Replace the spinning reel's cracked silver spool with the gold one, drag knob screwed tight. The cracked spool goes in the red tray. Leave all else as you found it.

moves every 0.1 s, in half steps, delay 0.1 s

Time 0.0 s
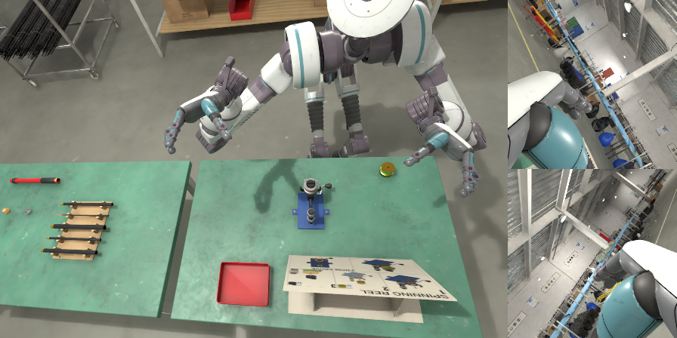C559 R440646357520497402403486481119t521486652i530630654m506630655e411755440 L590684341439496421421501561119t521513652i530370654m506370654e672775422

hold
R500496500e504500493 L500496500
R499488502e516502479 L500488500e485502503
R499478502e526498471 L500478500e454514508
R499468502e529488470 L499468502e430520513
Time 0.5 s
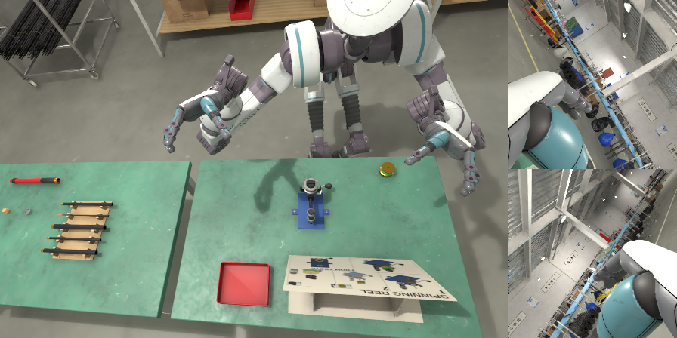C559 R440644357520497402403486481119t521486652i530630654m506630655e414755436 L590681341439496421421501561119t521513652i530370654m506370654e668775422

R499460502e529478470 L499460502e420514514
R499452502e528470467 L501452503e418504511
R501444503e525460464 L502444501e416494503
R499442502498500499500e522456466 L500442500e422486499
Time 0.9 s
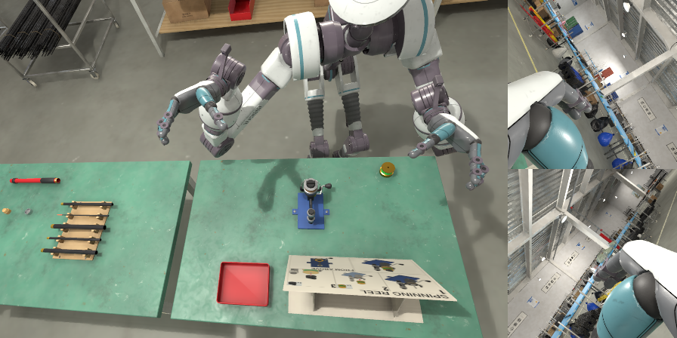C559 R440633358520496402403486481119t521486652i530630654m506630655e419748429 L590671341439496421421501561119t521513652i530370654m506370654e651776423

R500450500e521462475 L500450500e438480504
R500456500e521466480 L500456500e451478509
R500456500e522466482 L500456500497498501500e455476511
R500454500e520464481 L500454500e454472508
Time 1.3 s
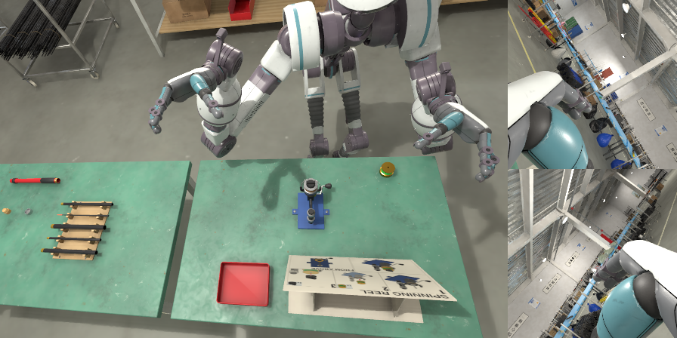C559 R440623358520496402403486481119t521486652i530630654m506630655e424740424 L590661341439495421421501561119t521514652i530370654m506370654e640771424

R500458500e521466484 L500458500e458472508
R499460502e521468487 L500460500e463470509
R499458502e520466486 L500458500e461468508
R500454500e522460482 L500454500e458466506
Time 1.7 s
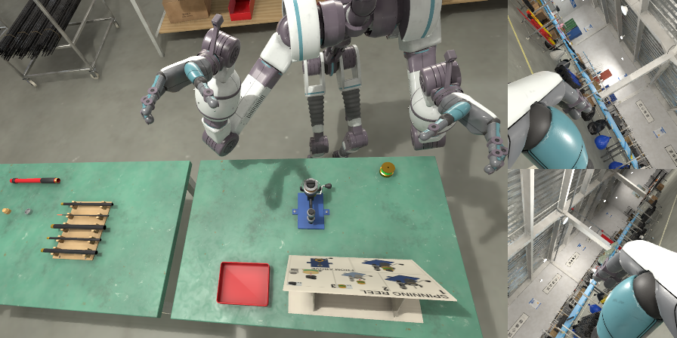C559 R440614358520496402403486481119t521486652i530630654m506630655e428732421 L590652341439495421421502561119t521514652i530370654m506370654e632764426

R500456500e522464485 L500456500e463466509
R500456500e524464486 L499456502e464464511
R501456503e526464487 L499456502e463464513
R501454503e527462485 L499452502e458460513
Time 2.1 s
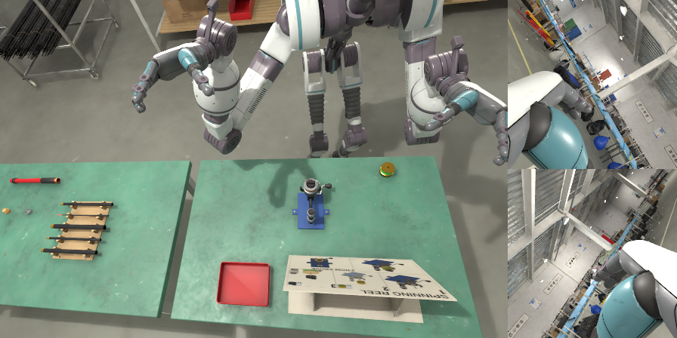C559 R440604358520496402403486481119t521486652i530630654m506630655e433724418 L590642342439495421421502561119t521514652i530370654m506370654e624756427

R499454502e529462486 L500454500500500500500e457460515
R498454499500502500500e532462488 L500456500e458460517
R498456499e536464489 L500458500e456460521
R501458498500500500500e542464487 L500458500e450458522
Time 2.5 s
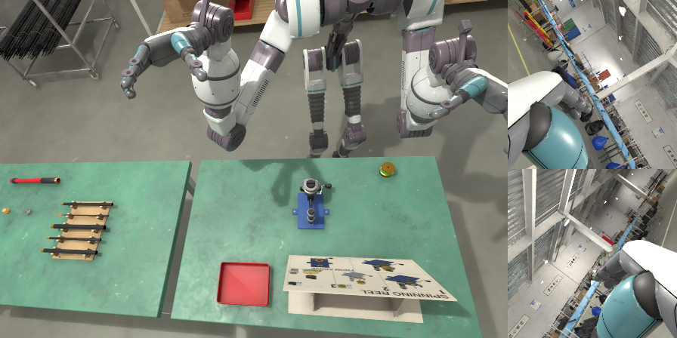C559 R440595358520496402403486481119t521486652i530630654m506630655e440716415 L590632342439495421421502561119t521513652i530370654m506370654e615748431

R501460498e546468487 L500460500e446458527
R501470498e551474495 L501472498e447462536
R499482497e553484500 L499484497502500501500e451470541
R500494496502500501500e547494495 L499498497e448484530
